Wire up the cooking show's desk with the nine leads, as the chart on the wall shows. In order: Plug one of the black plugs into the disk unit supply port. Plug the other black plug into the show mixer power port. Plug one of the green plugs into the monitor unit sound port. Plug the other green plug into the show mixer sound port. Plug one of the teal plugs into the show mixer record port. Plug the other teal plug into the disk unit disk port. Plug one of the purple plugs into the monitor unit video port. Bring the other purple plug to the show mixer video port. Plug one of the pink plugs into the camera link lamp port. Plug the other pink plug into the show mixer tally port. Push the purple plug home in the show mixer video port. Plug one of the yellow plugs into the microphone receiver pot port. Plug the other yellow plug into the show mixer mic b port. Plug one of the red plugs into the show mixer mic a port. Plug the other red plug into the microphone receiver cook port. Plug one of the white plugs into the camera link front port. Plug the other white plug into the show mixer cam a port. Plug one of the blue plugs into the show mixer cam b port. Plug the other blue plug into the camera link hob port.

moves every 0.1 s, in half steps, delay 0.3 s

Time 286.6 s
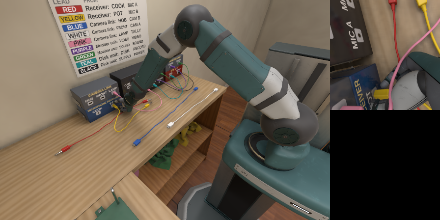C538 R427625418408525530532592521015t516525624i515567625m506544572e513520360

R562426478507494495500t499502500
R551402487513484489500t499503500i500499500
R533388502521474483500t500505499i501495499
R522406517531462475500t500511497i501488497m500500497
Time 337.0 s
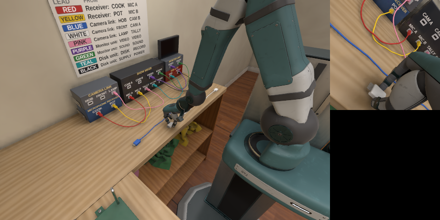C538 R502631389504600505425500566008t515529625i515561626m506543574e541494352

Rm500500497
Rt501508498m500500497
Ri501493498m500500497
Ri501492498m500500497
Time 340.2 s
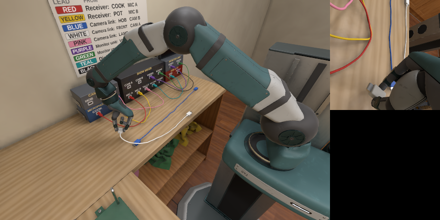C538 R445621368476593473596527511007t515530624i516560625m506545562e506520347

R491532499506510493500
R498522501
R501516502
R501512502
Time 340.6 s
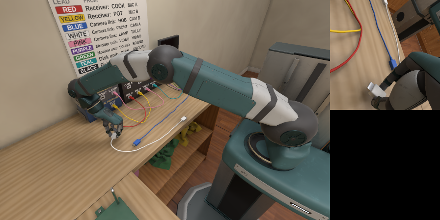C538 R438627365488598487599510490007t516530624i515561625m506545562e495539345

hold
R501500502500500500500
hold
R500500500
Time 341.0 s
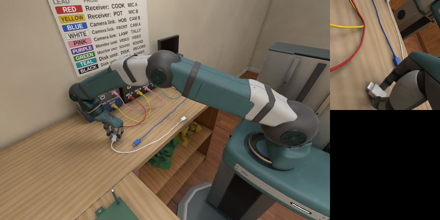C538 R438631365488598487599510490007t516531624i515561625m506545562e494542345

Rt501506499i501493499
Rt500502500i500498500
Rt500499500i500501500
Rt500497500i500503500
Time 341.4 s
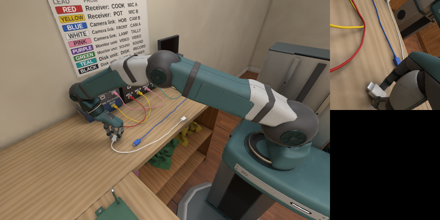C538 R438631366488598487599510490007t516530624i515561625m506545562e494542346

Rt500495499i500505499
Rt500493500i500508499m500499505
Rt500496500i500506500m500499504
Rm500499509
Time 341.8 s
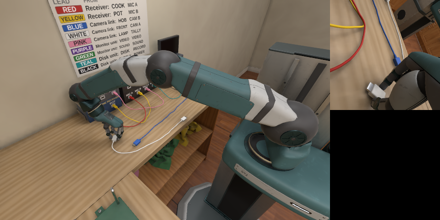C538 R438631365488598487599510490011t516528624i515563626m506545562e494543346

R500494500m500500506
R500466500m500500506
R500434500m500500502
R500418500m500500502
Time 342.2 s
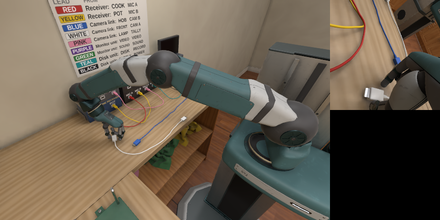C538 R438631365488598487599510490018t516523624i515570625m506543570e494542346

R502424499
R500454500
R500484500
Rt500500501
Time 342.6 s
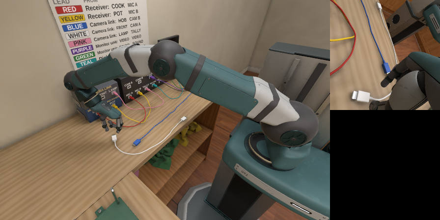C538 R438617365488598487599511490018t516523624i515570625m507543574e496536345

hold
hold
hold
B498500500
B491500500
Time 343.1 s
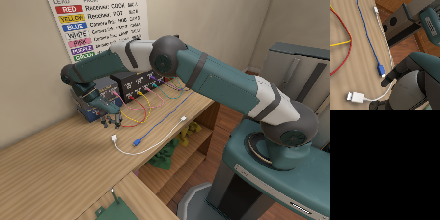C538 R438613365488598487599510490018t516523625i515570625m507543574e497534345

B480500500
B469500499
B460500498
B451500498
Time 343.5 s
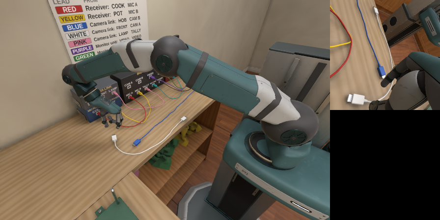C538 R439613367489598487599510490018t516523625i515570625m507543574e498534346

B444500498
B439500498
B435500498
B433500499
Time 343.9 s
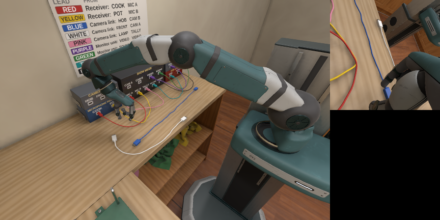C538 R452613381489598487599510490018t516523625i515570625m507543574e509534358

B432500499
B433500498
B436500498
B440500498
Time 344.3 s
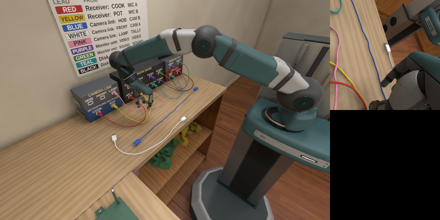C538 R471613403488598487599510489018t516523625i515570625m507543574e527534379

B446500499
B454500499
B464500499
B473500499
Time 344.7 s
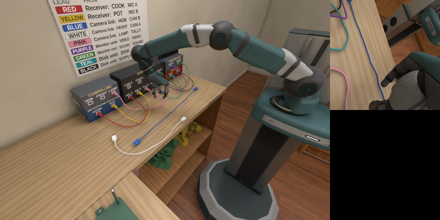C538 R489613424488598487599510489018t516523625i515570625m507543574e546534400

B483500500
hold
hold
hold
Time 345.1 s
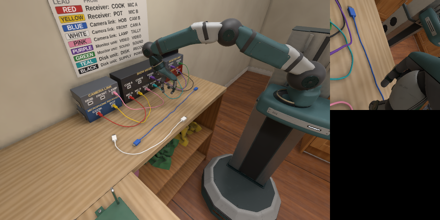C538 R499613436488598487599510489018t516523625i515570625m507543574e557534413

hold
hold
hold
R497500497499498503500
